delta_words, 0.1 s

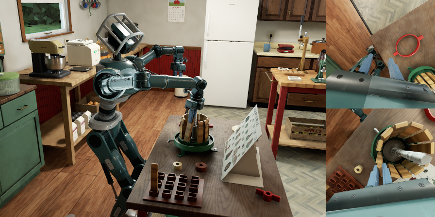R 163 590 1481, -13 99 11, 66 0 76, 11. L 111 518 2025, 0 100 0, 60 -1 -80, 44. Base. Camera 799, 1 34 94, 100 -2 0

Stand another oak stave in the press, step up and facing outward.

R left 7 down 2 away 5 tipnear 3 tipright 3 close 11 L right 0
